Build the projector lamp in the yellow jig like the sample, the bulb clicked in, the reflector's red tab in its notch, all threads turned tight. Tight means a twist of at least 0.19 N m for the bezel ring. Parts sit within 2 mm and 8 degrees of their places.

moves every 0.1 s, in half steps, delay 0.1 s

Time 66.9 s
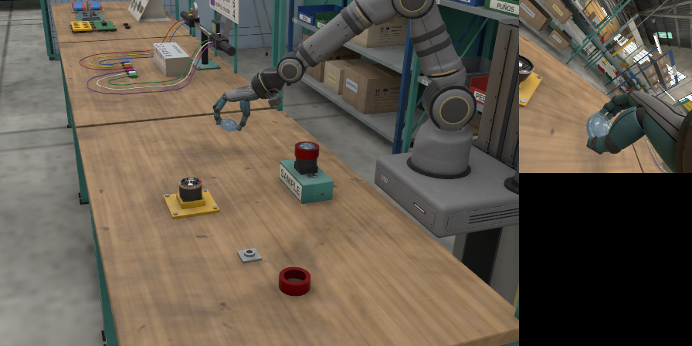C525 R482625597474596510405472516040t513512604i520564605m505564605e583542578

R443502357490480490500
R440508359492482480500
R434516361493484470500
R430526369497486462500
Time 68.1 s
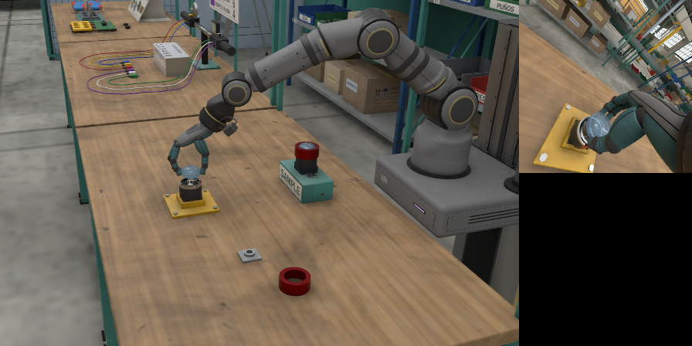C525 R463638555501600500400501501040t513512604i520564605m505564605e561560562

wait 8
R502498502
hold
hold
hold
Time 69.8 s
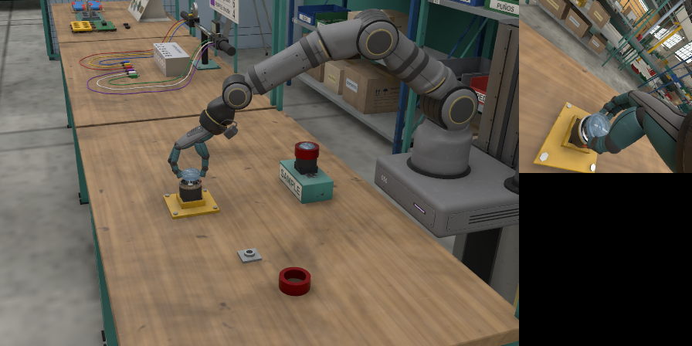C525 R463639556500600500400500501040t513512604i520564605m505564605e561560562

R498518500
R500512500
R500508500
hold
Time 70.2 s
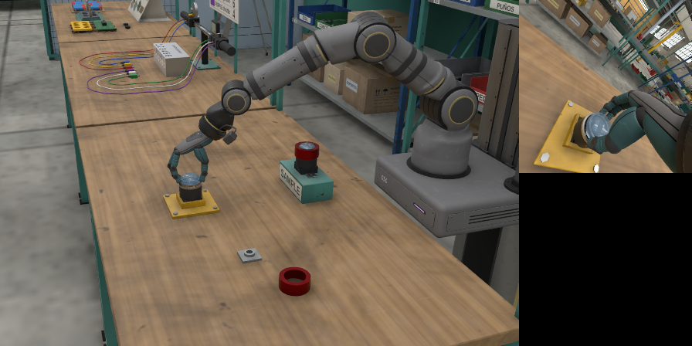C525 R463642556500600500400500501040t513512604i520564605m505564605e560562562

hold
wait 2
Rt501506500i499497500m500497500
Rt500500501i500500501m500499500
Rt500499500i500501500m500501500
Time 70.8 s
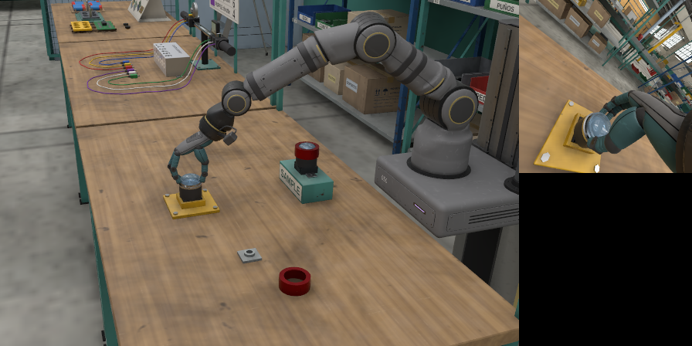C525 R463643556500600500400500501042t513510605i520565606m505565606e560562562

R500498502t500499500i500502500m500502500
R500488502t500498499i500502499m500503499
R500474502t500498500i500503500m500503500
R500456500t500493500i500508500m500508500
R500444500t500495500
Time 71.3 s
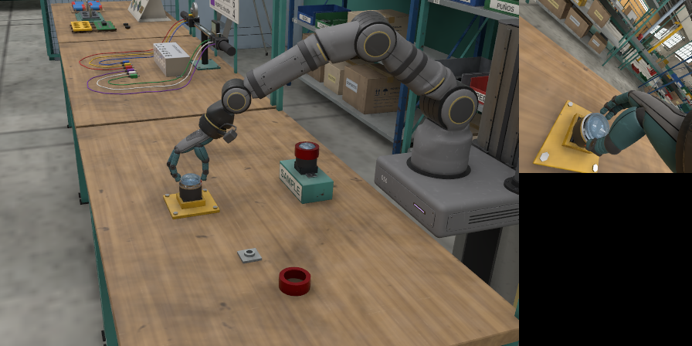C525 R463640556500600500400500501049t513507605i520569605m505569606e560561562

R500446500t500497500
R500458500
R498472500
R498484500
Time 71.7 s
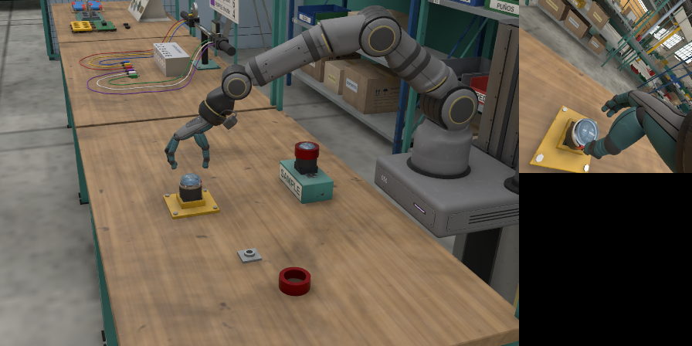C525 R463633556500600500400500500057t513504605i520574605m505574606e562559562

R500490502
R500494502
hold
hold
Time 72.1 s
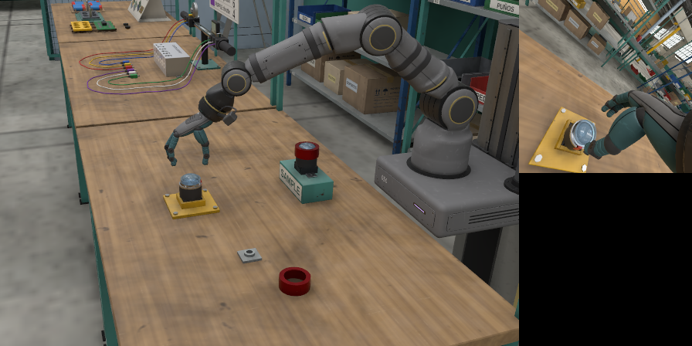C525 R463631556500600500400500500057t513504605i520574605m505574605e563558562

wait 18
R516496484498494508500t500495500i500506500m500506500
R531492465496488518500t500494500i500507500m500507500
R555488441492482528500
R569486427491476536500
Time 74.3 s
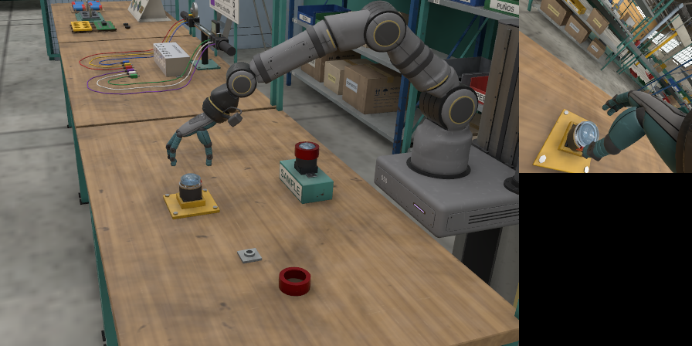C525 R465631553495600499400495497067t513500605i520579605m505580606e565556562

R581486415491472540500
R584486408491470540500
R588490400491468538500
R588492392493466534500
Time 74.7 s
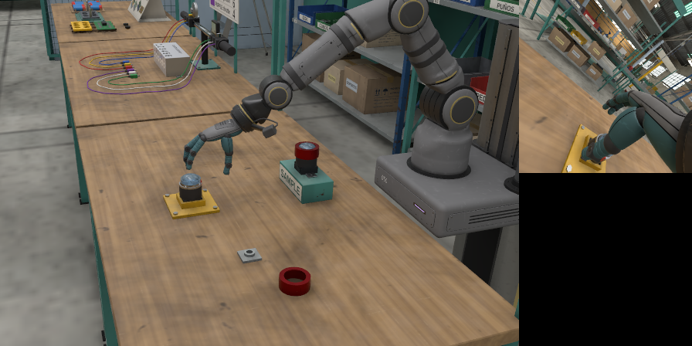C525 R476629539475597493405474484070t513498605i520581605m505581606e575548564

R588498384494462526500
R586502378496460518500
R584510376498458510500
R584516376500458506500
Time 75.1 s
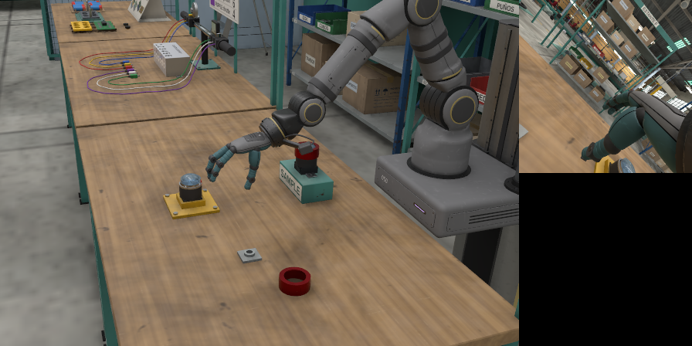C525 R491628519463592483416460464070t513498605i520581605m505581605e581544564

R588522380502458502500
R592528386502460502500
R596534394502460500500
R600538400504460500500
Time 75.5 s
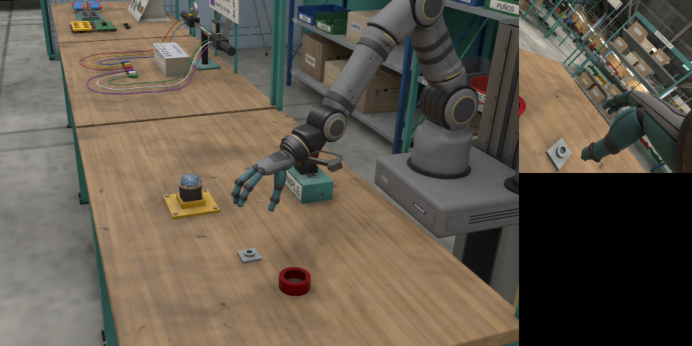C525 R504632500466591477426459446070t513498605i520581605m505581605e581544560

R598540408504462500500
R593538418502464502500
R573530437500472500500
R553522453500480500500
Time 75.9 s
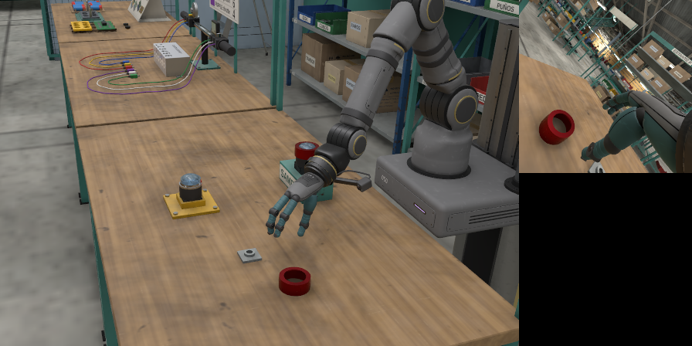C525 R519638486471591472438460432070t513498605i520581605m505581605e580546556

R533514471500488500500
R520508484500492500500
R510504492
hold
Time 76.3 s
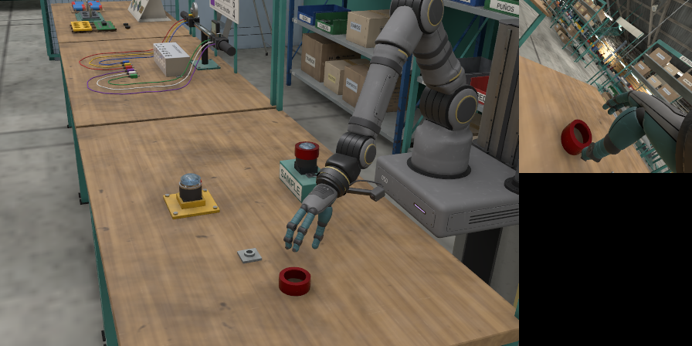C525 R524640482473592471443460429070t513498605i520581605m505581605e580547555

hold
hold
hold
R494504498510500492500
R490510494520500484500
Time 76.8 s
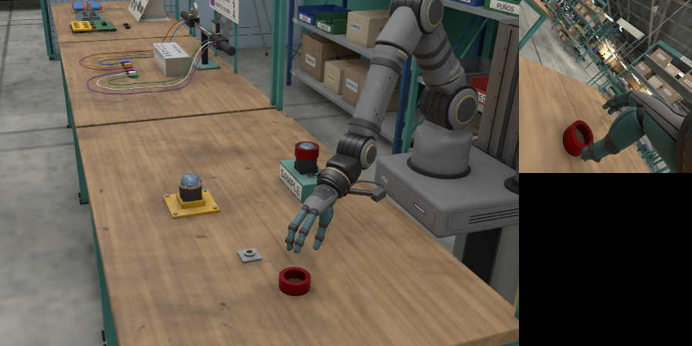C525 R524641482473592471442461428070t513498605i520581605m505581605e580547555

R486516488530500473500
R486518486533500469500
R484520482535500467500
R484524482535500467500
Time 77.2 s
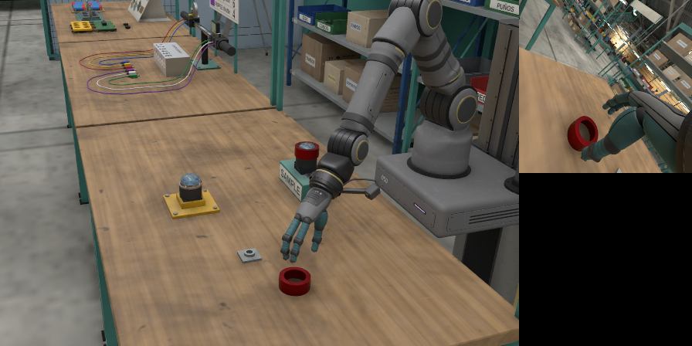C525 R522644480488598487438482424070t513498605i520581605m505581605e578549552

R482538482528500474500
R484550484520500482500
R488554488
R492548494
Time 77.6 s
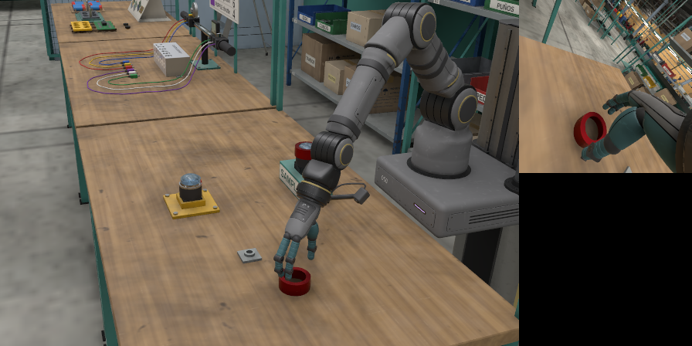C525 R520649478499600499437499422070t513498605i520581605m505581605e575553548

R496534498
R498522500
R500512502
hold
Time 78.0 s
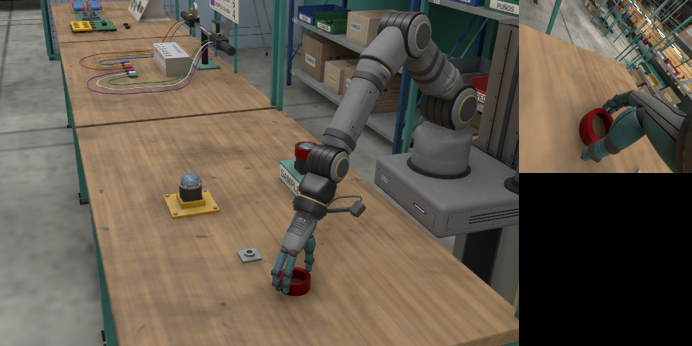C525 R519655477500600500437500422070t513498605i520581605m505581605e572557545

hold
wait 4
Rt500505500i500495500m500495500
R498498502
Ri500495500
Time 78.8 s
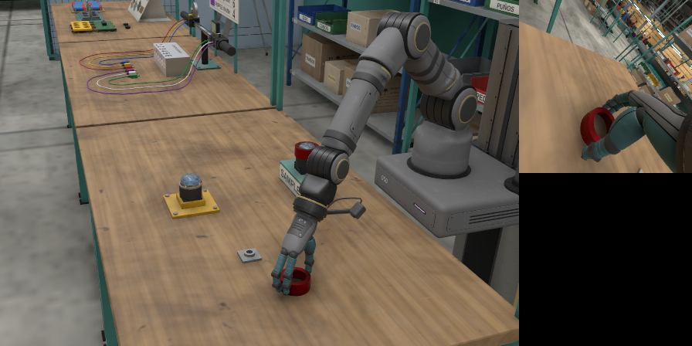C525 R519655477500600500437500422063t513501605i520577605m505578605e572557545

Rt500504500i500495500m500495500
Rt500504500i500495500m500495500
Rt500504500i500495500m501495500
Rt500504500i500495500m501495500
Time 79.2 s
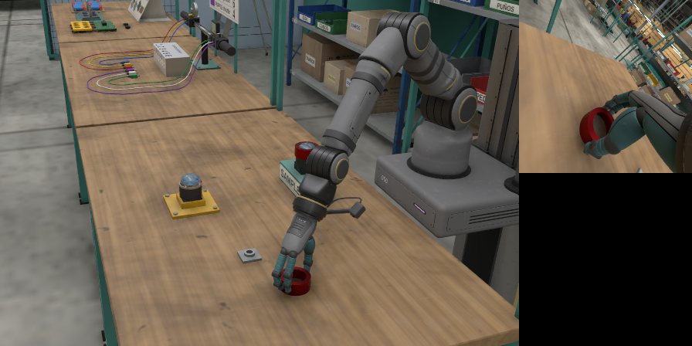C525 R519655477500600500437500422055t513505605i520572605m505573606e572557545

Rt500502500i500499500m500499500
Rt500509500i499497500m500497499
R498496502t501516499i499494500m500494499
R498478502t501518499i499492500m500492499
R498454502i499491499m500491498
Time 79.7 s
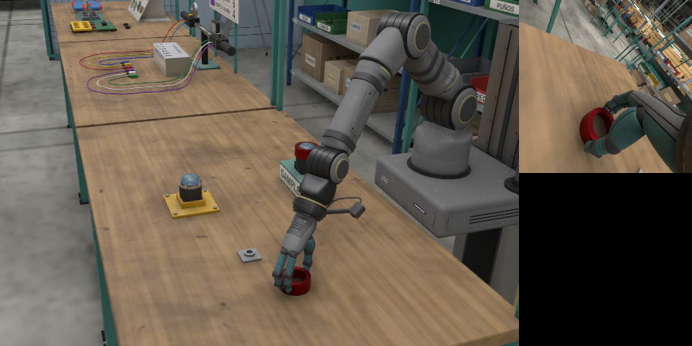C525 R519655478500600500437500422052t513506605i520571605m505572605e572557545

R492428510502500504500t501517498i499490499m500490498
R484412522504498508500
R465410547506496516500m500491499
R447414569508494524500
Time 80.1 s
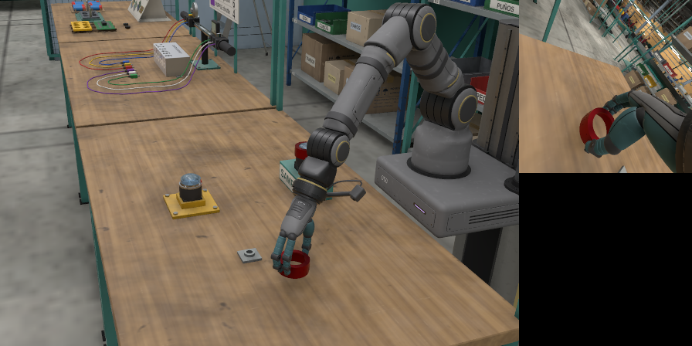C525 R517643480497600501438499422052t513506604i520570605m505571605e576552549

R434422587511494532500
R426430599513492534500
R422436605515492532500
R418442609516492528500
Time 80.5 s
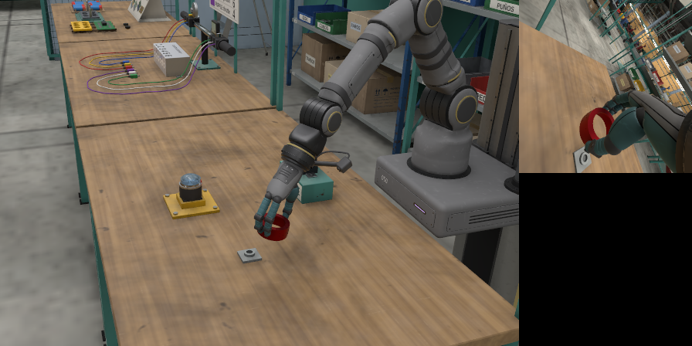C525 R508633492482598506441494420052t513506604i520570605m505571605e579547555

R416448614518492522500
R416456616518492516500
R416462620516492508500
R416470621514492500500
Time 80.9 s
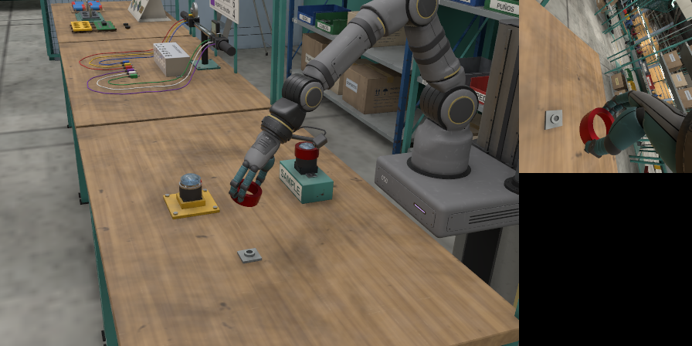C525 R493624512470594515446496416052t513506604i520570605m505571605e578545566

R414478624510492492500
R412486626504490486500
R410496626496490478500
R408504626487488470500
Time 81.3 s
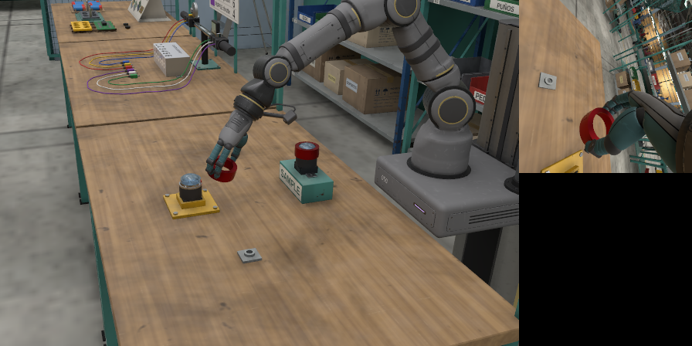C525 R480622532475595517450502414052t513506604i520570605m505571605e570550578

R406510624479488464500
R408518622475488462500
R422532605477490466500
R441548583482492474500
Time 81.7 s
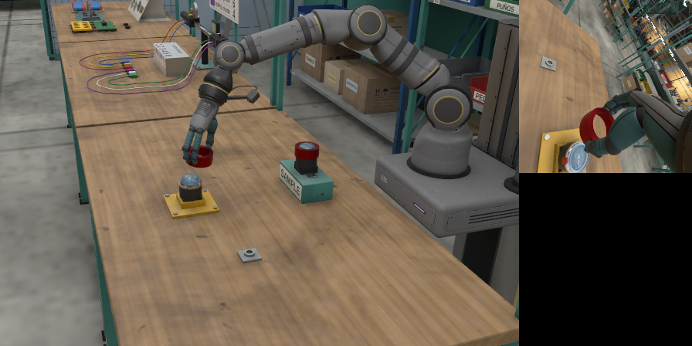C525 R467624550493600505456501410052t513506604i520570605m505571605e555568586

R467554553490494484500
R484550526
R494536510
R498524504
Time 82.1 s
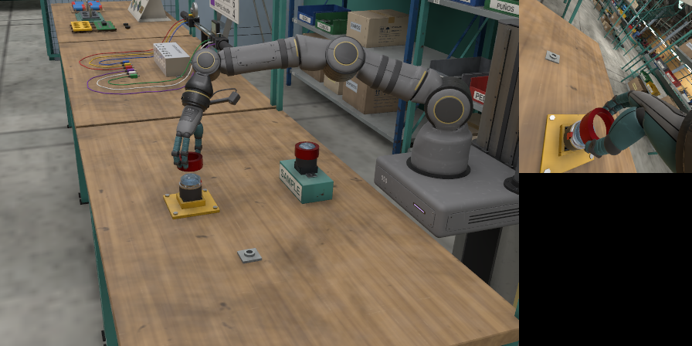C525 R463632556500600500459500409052t513506604i520570605m505571605e549581586

hold
hold
R500500500
hold
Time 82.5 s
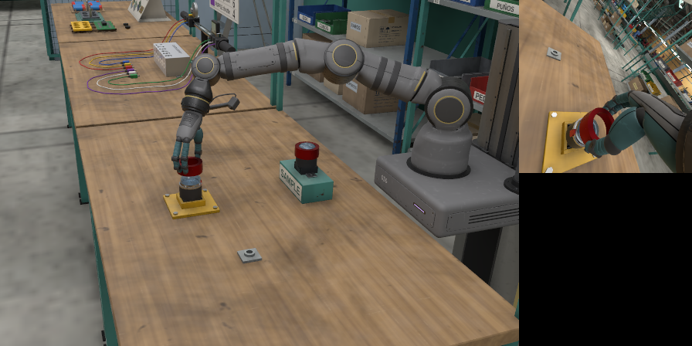C525 R463634556500600500458500409052t513506604i520570605m505571605e549582586

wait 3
R502514498
R502528496
R502542496i500492500m499492499
R500544496
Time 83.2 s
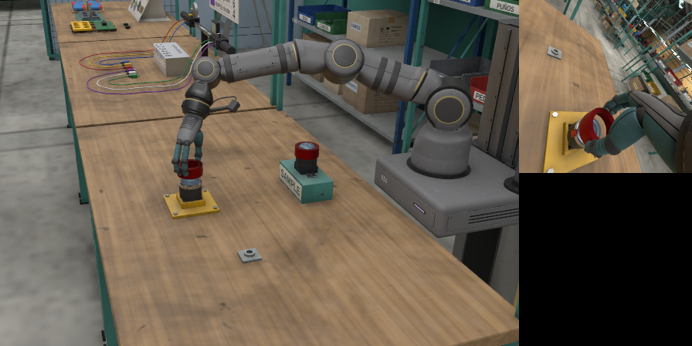C525 R463637556500600500458500409052t513506604i520570605m505571605e549582587

R500536498
R500526500
R502516500
hold
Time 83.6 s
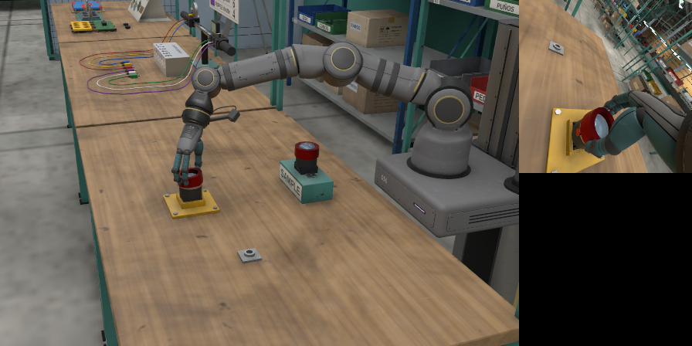C525 R463642555500600500458500409052t513507604i521571605m505571605e548584587

hold
hold
hold
R500502500500512500500
R500502498500528500500
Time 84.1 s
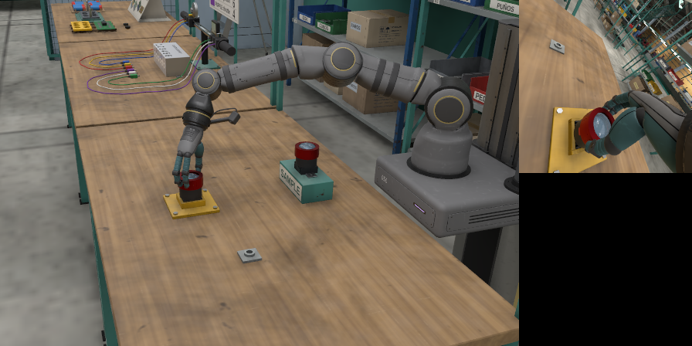C525 R463642556500600500458500409052t513507604i521571606m505571605e549584587

R500502498500562498500
R500502498500596498500
R500504498500622498500
R502506498500634500500
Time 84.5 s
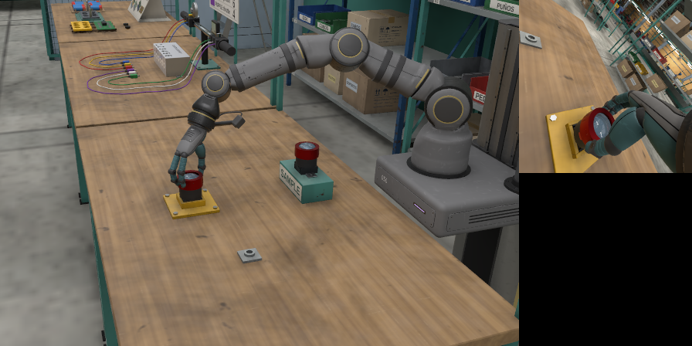C525 R463642555501600500425501434052t512506604i521570606m505571605e554571587

R502506500500638500500
R500504502500640500500
R500502504500640500500t505517499m500490499
R498500502502640502500
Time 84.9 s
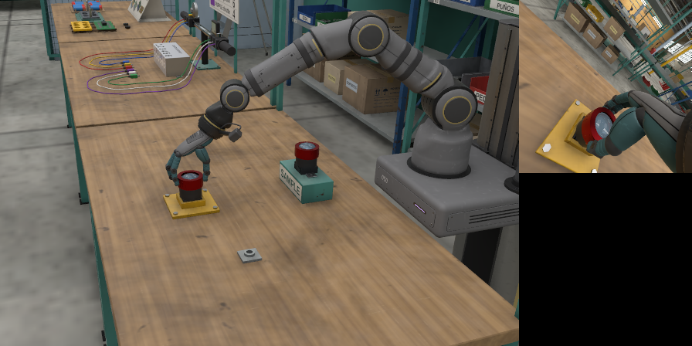C525 R463643555502600499400502492051t511508604i521571605m504572605e558562571

R498498502502640502500t504515499i498490499
R498498500504640504500
R498498498504628504500t500516499
R500498498504616502500
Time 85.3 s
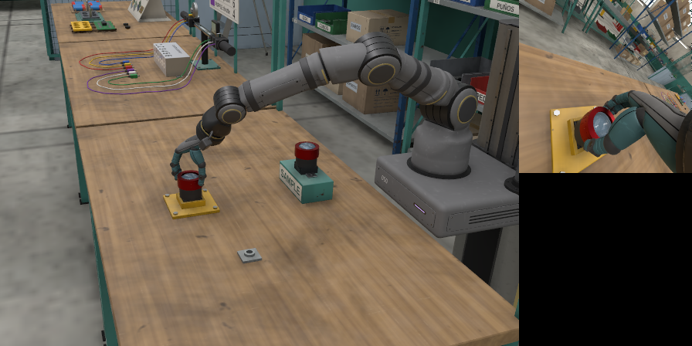C525 R463642556501600499426502568052t515506604i520571605m504571605e559574544

R500498498504598502500
R502500498502568500500
hold
R504500500
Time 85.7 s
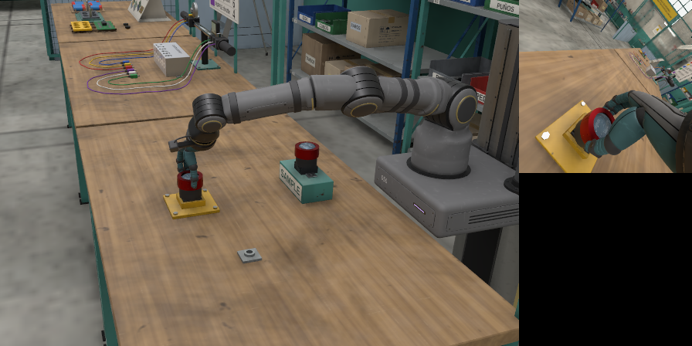C525 R463642556500600500461500592052t513506604i520570605m504571605e552589547

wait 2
Rt500518498m501492498
Rt500512499i499494500m501494499
Rt500504500i500498500m500498500
R500500500500494500500t500499500i500501500m499500500
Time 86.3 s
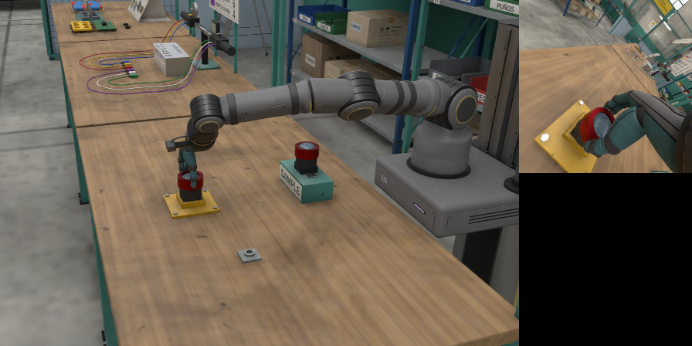C525 R463642556500600500463500593052t514506604i520571605m505571605e552590548

R500500500500468500500t500498500i500501500m499501500
R500500500500440500500t500498500i500502500m500502500
R502498500500416500500t500498500i500502500m500502500
R504498500500392500500t500496500i500505500m501505500
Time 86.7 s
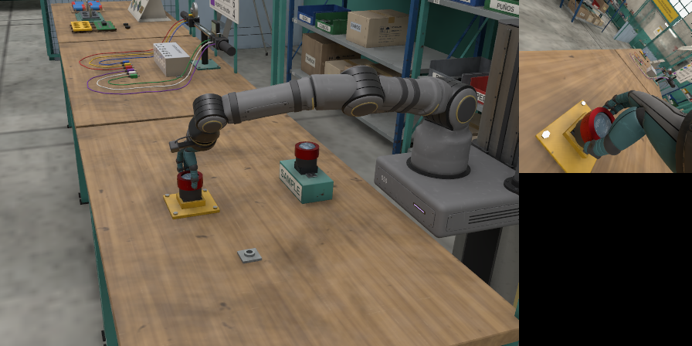C525 R462642556501600500447501585057t514504604i521573605m504574606e557581544

R506498502500374500500t499497500
R506502502498360500500i499503500
R506502500498354502500m501501500
R502498500498354502500
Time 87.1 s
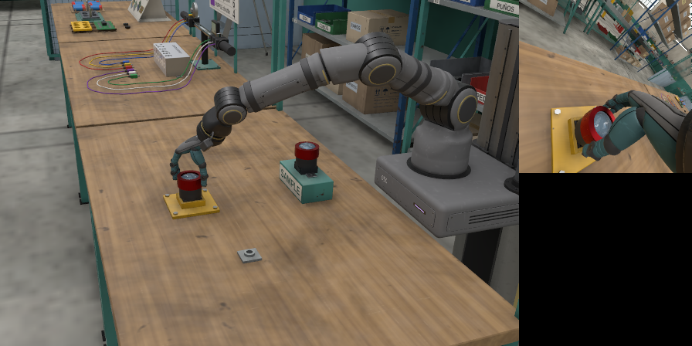C525 R463643556502600500410502544064t513501604i520577605m505578606e561568549

R498490498498354504500
R494486500498354504500i500499500m500499500
R492482502496354506500
R492484508494366504500
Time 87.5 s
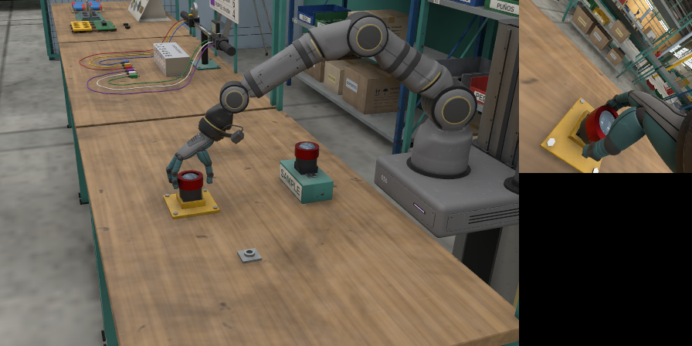C525 R464644555503600502406503467065t513501604i520578605m505578606e557563575

R492488510494380504500
R496494510494394500500
R500500510496424500500
hold
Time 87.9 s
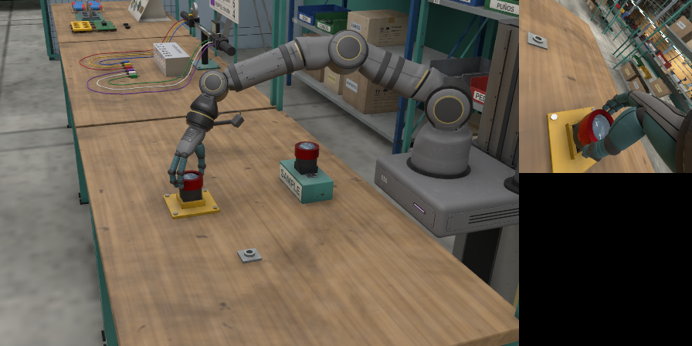C525 R463642555500600501453500412064t513501604i520577605m505578606e548584586

hold
hold
hold
hold
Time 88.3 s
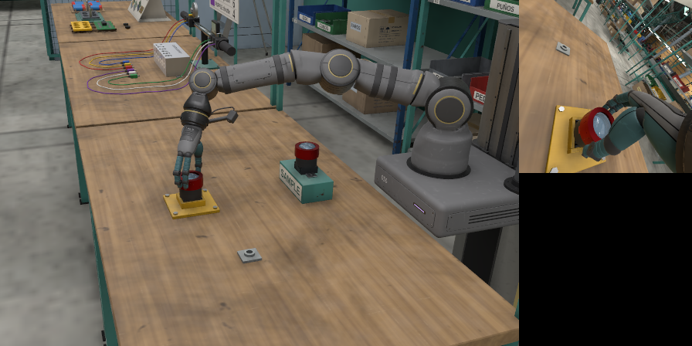C525 R463642556500600500465500406064t513501604i520577605m505577606e547587585

Rt500503500i500497500m500498500
Rt500505500i500494500m500495500
Rt500505500
Rt500505500i500495500m500495500
R500498500500502500500t500505500i500499500m500495500
R500498500500508500500t500503500i500498500m500499499
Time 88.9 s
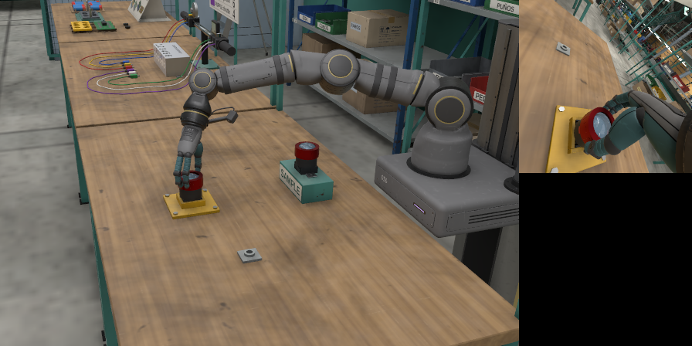C525 R463642556500600500465500406055t513505604i520572605m505573606e547587585

R500498500500534500500t500509500i500495500m500497499
R500500500500562500500t500515499i500492500m500494499
R502500500500592500500t501518499i499491500m500492499
R502502500500616500500t502519499i499491500m500491499
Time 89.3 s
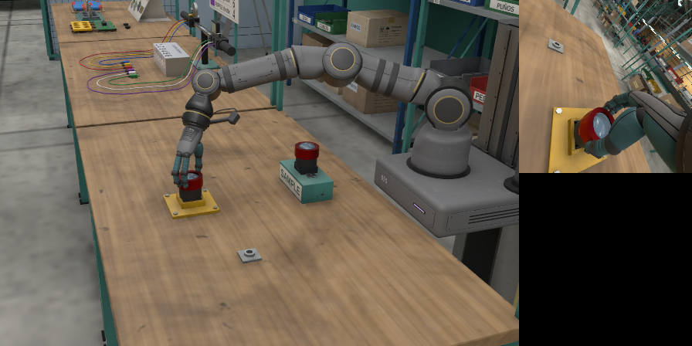C525 R463642556500600500448500415053t512506604i520571605m505572605e551577588

R504504500500632500500t502519498
R504506500500640500500
R504506502500642500500t503518498i499491499
R502504502500644500500
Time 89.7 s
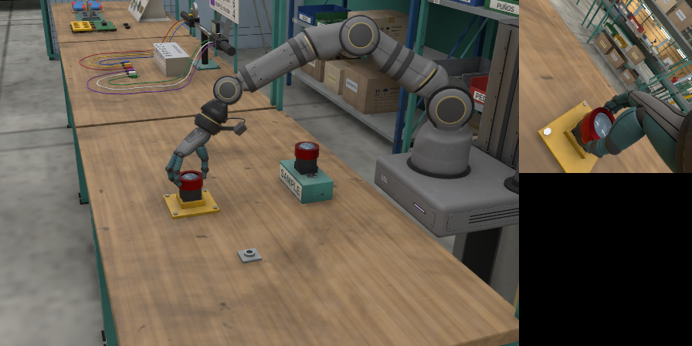C525 R463643555501600500409501459052t511508604i520571605m505572605e556565580

R500502502502646500500
R498500500502648502500t503515499i498488500m500488499
R498498498504646502500
R498498498506634502500
